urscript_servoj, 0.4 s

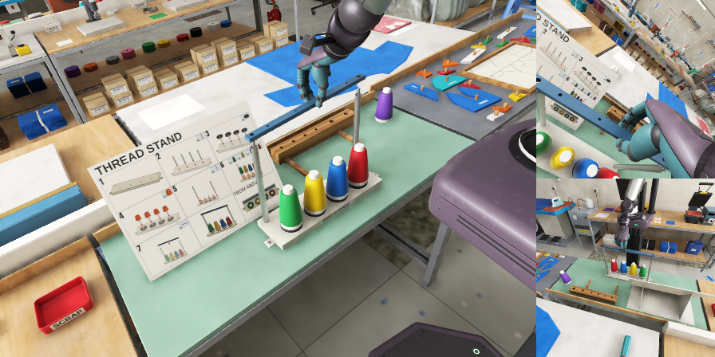R joints -55 29 -45 119 -96 -13 112, 505 134 303, 0 0 -100, 99 15 0, 15, tips 15 32 124, 24 61 126, 6 61 126, -10 43 56, -22 42 51. Torso joints 845. Base. Camera -110 528 690, 71 -29 -64, -46 -88 -11
servoj([-0.9587, 0.5076, -0.7869, 2.0843, -1.6712, -0.2283, 1.9614])
rq_move(216)
set_thumb([0.015, 0.032, 0.124])
set_index([0.024, 0.061, 0.126])
set_middle([0.006, 0.061, 0.126])
set_ring([-0.010, 0.043, 0.056])
set_little([-0.022, 0.042, 0.051])
set_torso([0.845])
set_base([0.000, 0.000, 0.0000])

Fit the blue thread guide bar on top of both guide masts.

servoj([-0.9306, 0.5051, -0.7505, 2.0896, -1.6193, -0.2117, 1.9028])
rq_move(254)
set_thumb([0.016, 0.050, 0.118])
set_index([0.022, 0.050, 0.122])
set_middle([0.005, 0.053, 0.122])
